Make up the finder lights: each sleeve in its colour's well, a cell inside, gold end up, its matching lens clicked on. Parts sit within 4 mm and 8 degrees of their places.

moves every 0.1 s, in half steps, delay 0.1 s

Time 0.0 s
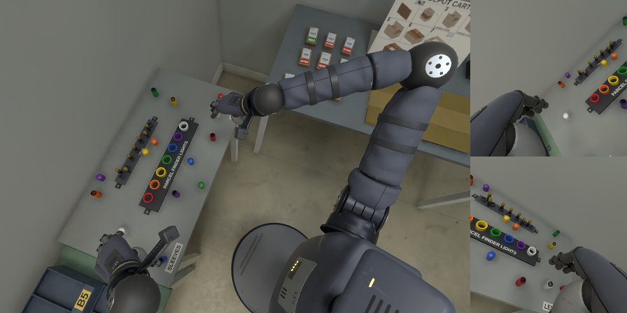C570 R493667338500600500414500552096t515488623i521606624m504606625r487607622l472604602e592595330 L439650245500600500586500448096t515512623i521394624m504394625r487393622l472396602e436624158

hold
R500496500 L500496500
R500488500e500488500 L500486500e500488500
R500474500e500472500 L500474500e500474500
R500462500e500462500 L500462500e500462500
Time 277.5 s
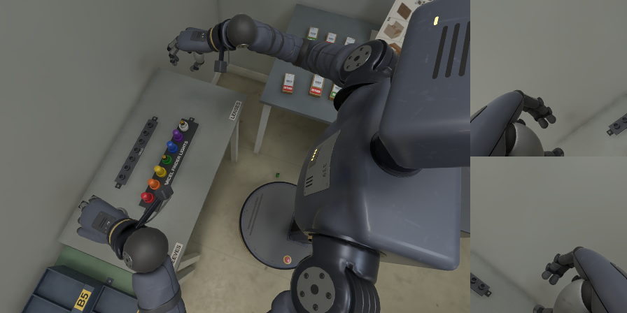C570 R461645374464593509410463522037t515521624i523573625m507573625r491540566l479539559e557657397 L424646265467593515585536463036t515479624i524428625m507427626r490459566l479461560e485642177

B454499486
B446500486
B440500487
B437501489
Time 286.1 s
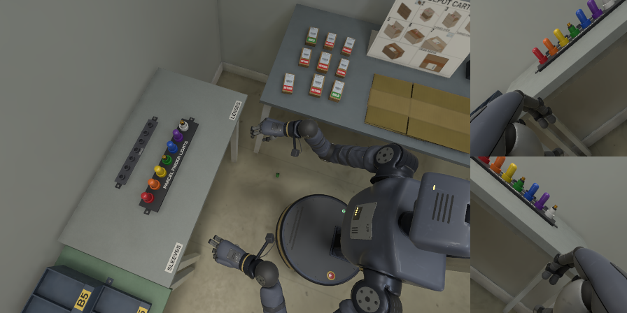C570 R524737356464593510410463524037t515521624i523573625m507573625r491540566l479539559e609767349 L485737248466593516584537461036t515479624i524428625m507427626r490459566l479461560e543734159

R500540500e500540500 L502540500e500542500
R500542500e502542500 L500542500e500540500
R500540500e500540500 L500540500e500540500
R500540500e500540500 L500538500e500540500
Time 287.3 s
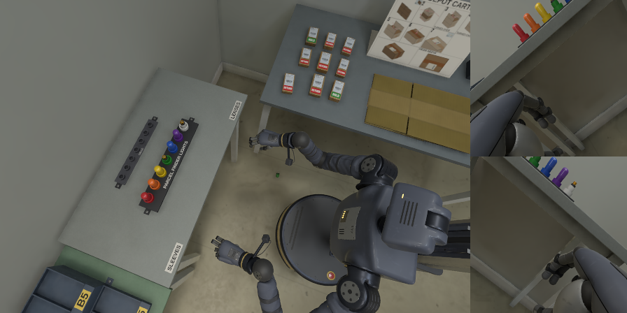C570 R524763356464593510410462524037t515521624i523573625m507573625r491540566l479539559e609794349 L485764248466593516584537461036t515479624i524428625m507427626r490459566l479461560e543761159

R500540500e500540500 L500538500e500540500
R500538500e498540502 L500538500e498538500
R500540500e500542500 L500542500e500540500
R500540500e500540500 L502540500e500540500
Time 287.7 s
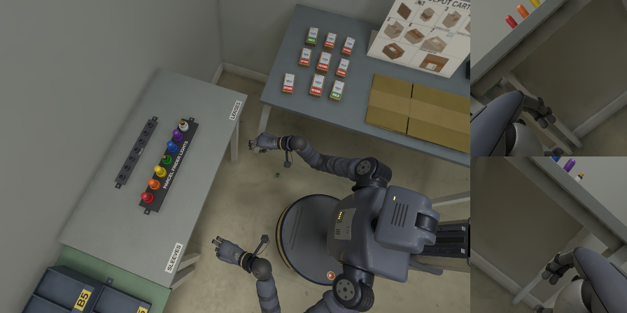C570 R524772356464593510410462524037t515521624i523573625m507573625r491540566l479539559e609802349 L485772248466593516584537461036t515479624i524428625m507427626r490459566l479461560e543769158

R500540500e500540500 L502540500e500540500
R500540500e500540500 L500540500e500540500
R500536500e498538500 L500536500e498540502
R500530500e492534503 L500528500e496536503
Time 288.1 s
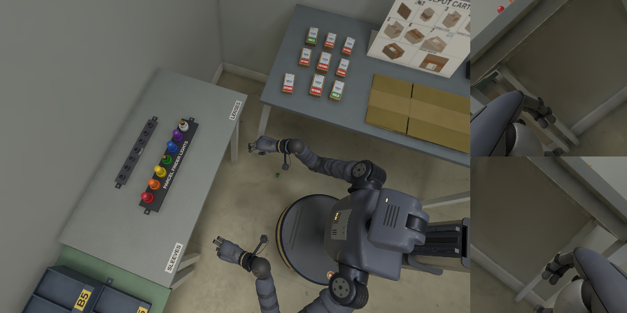C570 R524781356464593510410463524037t515521624i523573625m507573625r491540566l479539559e609811349 L485781248466593516584537461036t515479624i524428625m507427626r490459566l479461560e543778159

R500520500e490526503 L500520500e494528503
R500510500e494514503 L500512500e496514501
hold
hold
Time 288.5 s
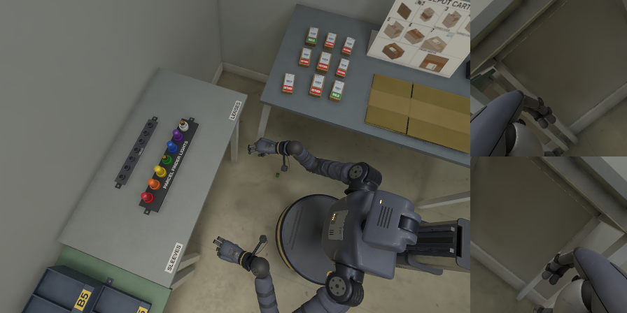C570 R524784356464593510410462524037t515521624i523573625m507573625r491540566l479539559e607815350 L485785248466593516584537461036t515479624i524428625m507427626r490459566l479461560e542782159

hold
hold
R502504500 L500502500
R502510500e502508500 L500508500e500508500
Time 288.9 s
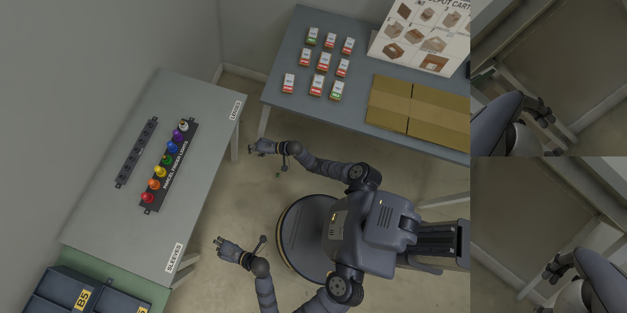C570 R524784356464593510410463524037t515521624i523573625m507573625r491540566l479539559e608815350 L485785248466593516584537461036t515479624i524428625m507427626r490459566l479461560e542782159

R500516500e500518500 L500516500e500518500
R500526500e498526500 L500526500e500526500
R500534500e500534500 L500534500e500534500
R500542500e502540500 L500540500e500540500
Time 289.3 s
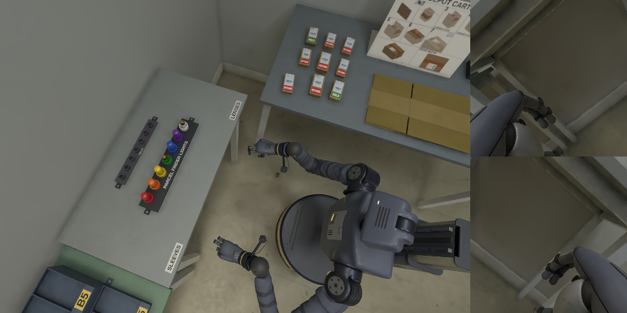C570 R524790356464593510410463524037t515521624i523573625m507573625r491540566l479539559e608820350 L485790248466593516584537461036t515479624i524428625m507427626r490459566l479461560e542787159

R500548500e506544497 L500548500e502544500
R500552500e508546497 L500552500e504546499
R500548500e506546497 L500550500e502544500
R500542500e502542500 L500542500e500542500
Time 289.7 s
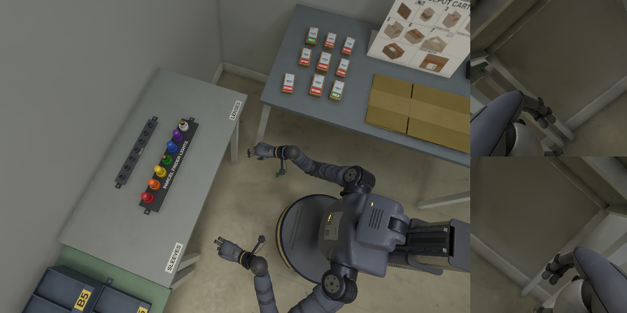C570 R524801356464593510410463524037t515521624i523573625m507573625r491540566l479539559e609830349 L485801248466593516584537461036t515479624i524428625m507427626r490459566l479461560e543797158

R500540500e500540500 L500540500e500540500
R500538500e498540500 L500538500e498540500
R500540500e498542500 L500540500e500542500
R500542500e500542500 L500542500e500542500
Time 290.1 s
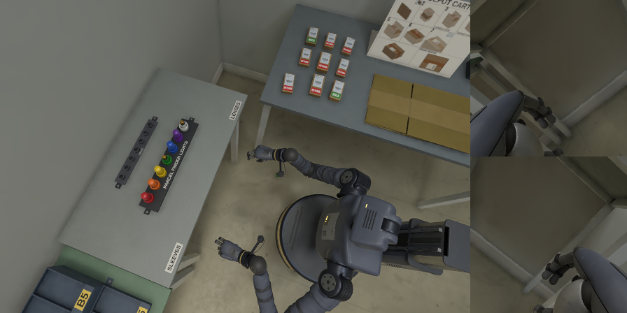C570 R524809356464593510410463524037t515521624i523573625m507573625r491540566l479539559e609839349 L485810248466593516584537461036t515479624i524428625m507427626r490459566l479461560e543806159

R500540500e500542500 L502540500e500542500
R500542500e500542500 L500540500e500542500
R500540500e498542500 L500540500e498542500
R500542500e500542500 L500544500e500542500
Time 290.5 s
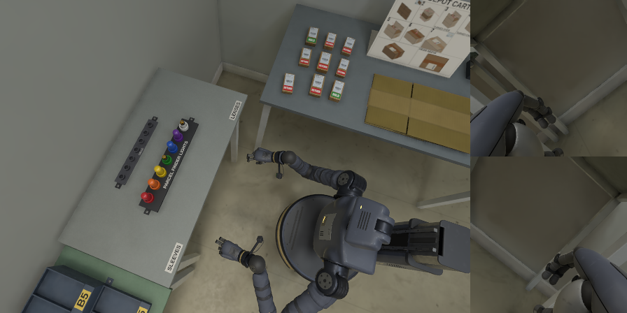C570 R524819356464593510410463524037t515521624i523573625m507573625r491540566l479539559e609848349 L485819248466593516584537461036t515479624i524428625m507427626r490459566l479461560e543815159

R500540500e500540500 L500540500e500540500
R500542500e502540500 L500542500e500540500
R500540500e500540500 L500540500e500540500
R500540500e500540500 L500540500e500542500
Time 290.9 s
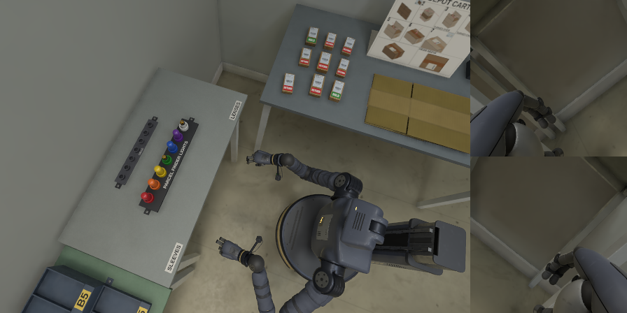C570 R524828356464593510410463524037t515521624i523573625m507573625r491540566l479539559e609857349 L485828248466593516584537461036t515479624i524428625m507427626r490459566l479461560e543824158

R500538500e498540500 L500538500e498540500
R500542500e500542500 L500542500e500542500
R500542500e500542500 L500542500e500542500
R500542500e500542500 L500542500e500542500
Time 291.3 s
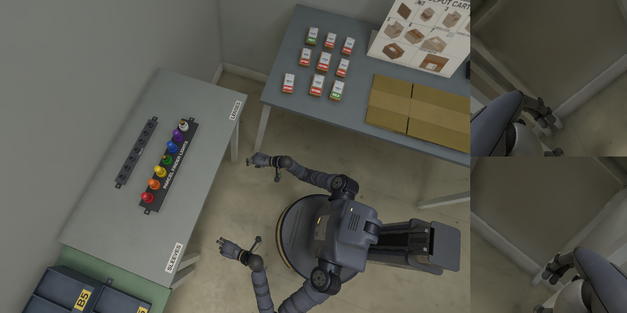C570 R524837356464593510410463524037t515521624i523573625m507573625r491540566l479539559e609866349 L485837248466593516584537461036t515479624i524428625m507427626r490459566l479461560e543833159

R500540500e500542500 L500540500e500542500
R500540500e500542500 L500540500e500542500
R500540500e500540500 L502540500e500540500
R500540500e500540500 L502540500e500540500
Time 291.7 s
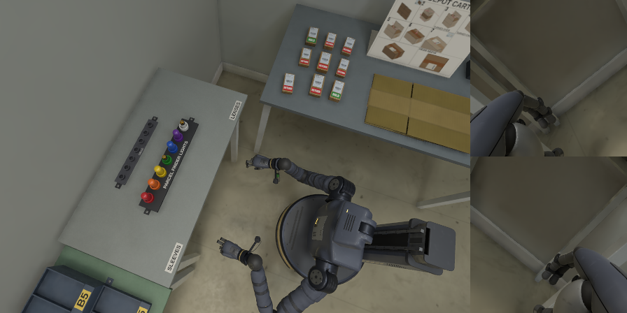C570 R524847356464593510410462524037t515521624i523573625m507573625r491540566l479539559e609875349 L485847248466593516584537461036t515479624i524428625m507427626r490459566l479461560e543842159

R500536500e496538503 L500536500e498538500
R500530500e490536503 L500530500e494536503
R500520500e492526503 L500520500e494528503
R500510500e496514503 L500510500e498514502
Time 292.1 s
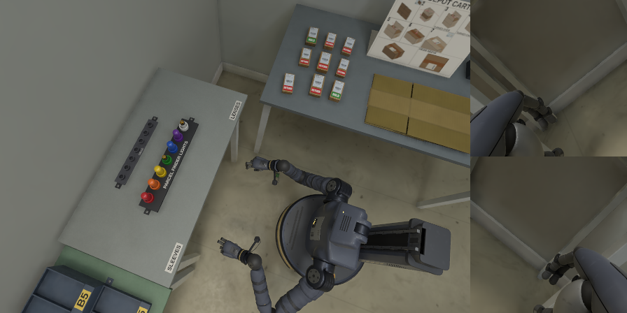C570 R524852356464593510410462524037t515521624i523573625m507573625r491540566l479539559e607882350 L485852248466593516584537461036t515479624i524428625m507427626r490459566l479461560e542849159

hold
hold
hold
hold
B500500498
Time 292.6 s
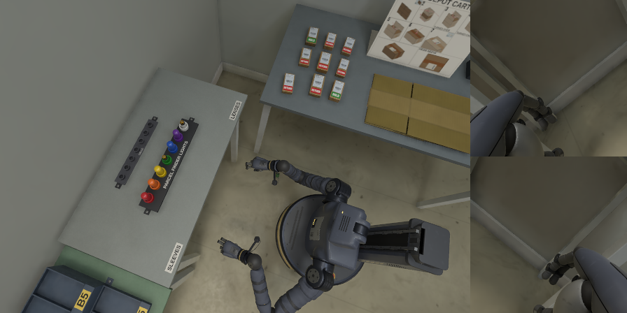C570 R524852356464593510410462524037t515521624i523573625m507573625r491540566l479539559e607883350 L485853248466593516584537461036t515479624i524428625m507427626r490459566l479461560e542850159

B498500490
B496500477
R502500502 L500500502 B494500463
B492500452
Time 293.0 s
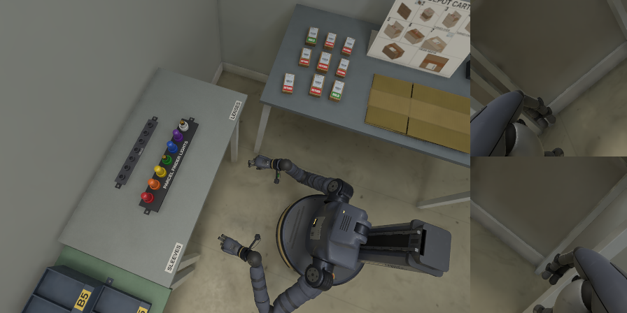C570 R532852362465593512412463529037t515521624i523573625m507573625r491540566l479539559e615883351 L486853256467593518582537456036t515479624i524428625m507427626r490459566l479461560e538850164

R502500502 L500500502 B490501443
R502500502 L500500502 B488501435
B487501430
L500500502 B487501426
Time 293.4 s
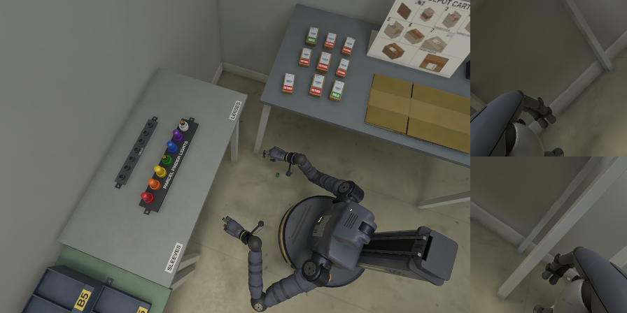C570 R563852379468593519420463548037t515521624i523573625m507573625r491540566l479539559e638883351 L495853286472593524570537439036t515479624i524428625m507427626r490459566l479461560e527850182

B487501424
B487501424
B487501427
B488501431
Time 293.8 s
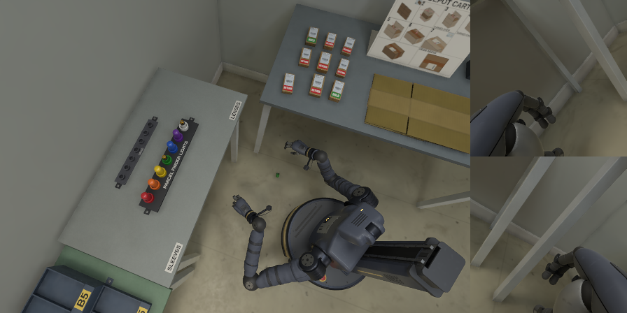C570 R594852389472593525432463563037t515521624i523573625m507573625r491540566l479539559e665883345 L509853311478593529556537426036t515479624i524428625m507427626r490459566l479461560e518850206

B489501438
B490501447
L500500498 B492500457
B495500469
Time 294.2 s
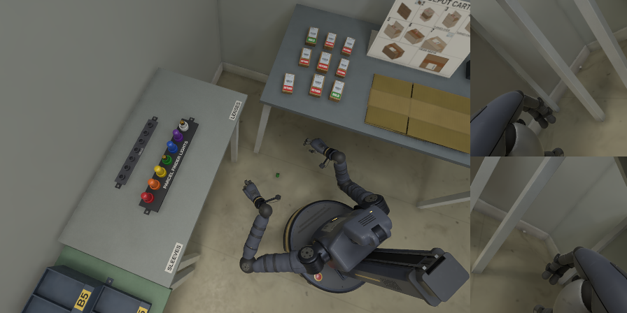C570 R620852392477593530443462573037t515521624i523573625m507573625r491540566l479539559e683883336 L524853329483593533543537418036t515479624i524428625m507427626r490459566l479461560e515850224

R498502498 B497500481
L498500498 B499500492
R498500500
hold
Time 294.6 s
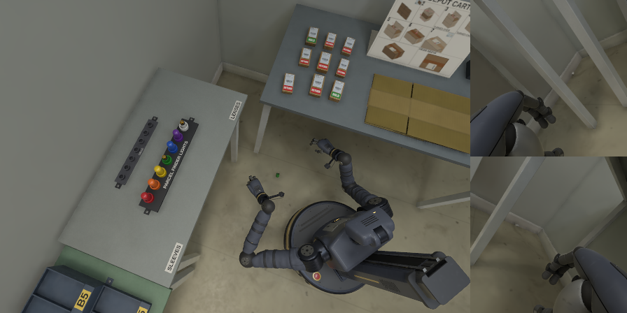C570 R626853392478593530446462575037t515521624i523573625m507573625r491540566l479539559e686883334 L527853333484593533540537416036t515479624i524428625m507427626r490459566l479461560e515850228

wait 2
Lt500502501i499497501m500501499
Lt500509502i498488502m499512492
Lt500520501i496477501m498522477
Lt500527498i493473498m499526460
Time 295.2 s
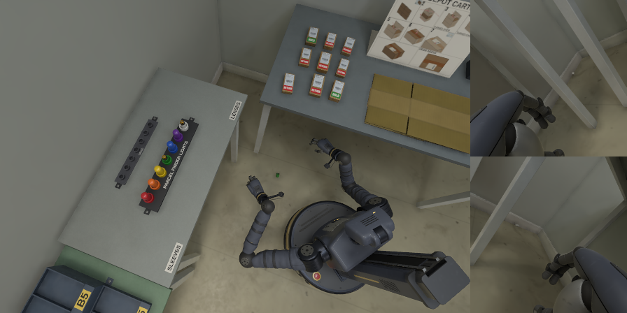C570 R625852392478593530446463575037t515521624i523573625m507573625r491540566l479539559e686883334 L526853333484593533541537416042t515485626i523420627m506435620r490459566l479461560e515850228

Lt500524497i494479496m501515462
Li495489497m501506475
Li498497499m501502492
Lm500501496
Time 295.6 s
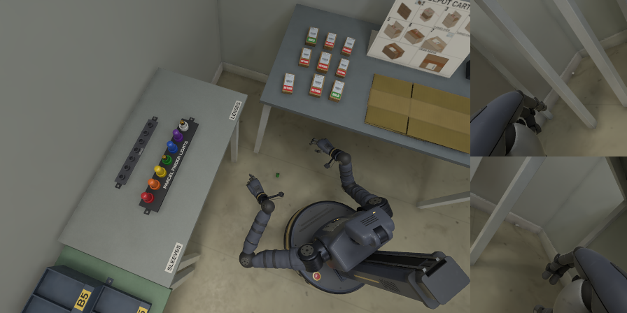C570 R625852392478593530446463575037t515521624i523573625m507573625r491540566l479539559e686883334 L526853333484593533541537416071t515512623i515396624m506456577r490459566l479461560e515850228

hold
L500502502
L501510506501496496500
L502524514500490488500e503510510
L506540525501486482500e507516521
